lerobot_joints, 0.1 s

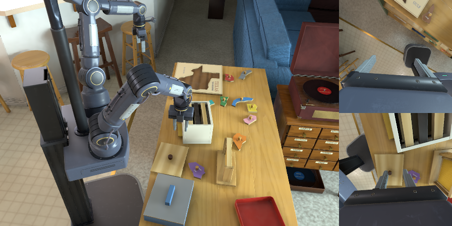R joints 3 28 17 111 -35 52 -26, 417 -160 165, 0 0 -100, 89 -45 0, 42. L joints 22 9 -7 89 -17 74 -25, 381 461 294, 0 0 -100, 0 -100 0, 110. Torso joints 548. Base. Camera 49 -1127 1145, 23 72 -65, 95 -31 0
{"right_j1.pos": 2.9, "right_j2.pos": 27.8, "right_j3.pos": 17.2, "right_j4.pos": 111.1, "right_j5.pos": -35.3, "right_j6.pos": 52.5, "right_j7.pos": -26.0, "right_grip.pos": 38, "left_j1.pos": 22.2, "left_j2.pos": 8.8, "left_j3.pos": -6.5, "left_j4.pos": 88.5, "left_j5.pos": -17.2, "left_j6.pos": 73.6, "left_j7.pos": -24.9, "left_grip.pos": 100, "t1.pos": 548.5, "forward.pos": 0.0, "left.pos": 0.0, "turn_left.pos": 0.0}

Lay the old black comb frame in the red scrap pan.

{"right_j1.pos": -0.2, "right_j2.pos": 31.1, "right_j3.pos": 19.2, "right_j4.pos": 101.0, "right_j5.pos": -33.6, "right_j6.pos": 60.4, "right_j7.pos": -29.2, "right_grip.pos": 38, "left_j1.pos": 22.2, "left_j2.pos": 8.8, "left_j3.pos": -6.5, "left_j4.pos": 88.5, "left_j5.pos": -17.2, "left_j6.pos": 73.7, "left_j7.pos": -25.0, "left_grip.pos": 100, "t1.pos": 548.4, "forward.pos": 0.1, "left.pos": 0.1, "turn_left.pos": 0.0}
